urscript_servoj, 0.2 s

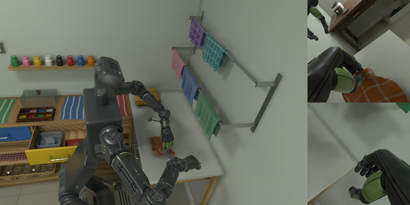R joints 85 75 -108 124 22 -32 67, 473 -244 332, 30 11 -95, 88 35 32, 35, tips 15 22 124, 21 71 125, 4 71 125, -13 73 122, -28 75 109. L joints 65 33 -88 98 99 -44 -45, 403 -10 256, -2 -16 -99, 8 98 -16, 0, tips 17 -47 121, 21 -60 126, 4 -55 124, -13 -52 122, -27 -54 109. Torso joints 472. Base. Camera -48 -923 1383, 28 75 -60, 95 -28 10
servoj([1.4792, 1.3043, -1.8903, 2.1656, 0.3800, -0.5571, 1.1714]) # right
rq_move(162) # right
set_thumb([0.015, 0.022, 0.124]) # right
set_index([0.021, 0.071, 0.125]) # right
set_middle([0.004, 0.071, 0.125]) # right
set_ring([-0.013, 0.073, 0.122]) # right
set_little([-0.028, 0.075, 0.109]) # right
servoj([1.1365, 0.5835, -1.5284, 1.7037, 1.7230, -0.7668, -0.7812]) # left
rq_move(255) # left
set_thumb([0.017, -0.047, 0.121]) # left
set_index([0.021, -0.060, 0.126]) # left
set_middle([0.004, -0.055, 0.124]) # left
set_ring([-0.013, -0.052, 0.122]) # left
set_little([-0.027, -0.054, 0.109]) # left
set_torso([0.472])
set_base([0.000, 0.000, 0.0000])

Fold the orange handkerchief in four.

servoj([1.4755, 1.3036, -1.8898, 2.1643, 0.3747, -0.5554, 1.1749]) # right
set_thumb([0.015, 0.021, 0.124]) # right
set_ring([-0.013, 0.072, 0.122]) # right
servoj([1.1971, 0.4636, -1.6091, 1.6667, 1.5822, -0.8010, -0.5909]) # left
rq_move(254) # left
set_thumb([0.019, -0.064, 0.112]) # left
set_index([0.020, -0.043, 0.119]) # left
set_middle([0.004, -0.051, 0.121]) # left
set_torso([0.473])
set_base([0.000, 0.000, -0.0003])
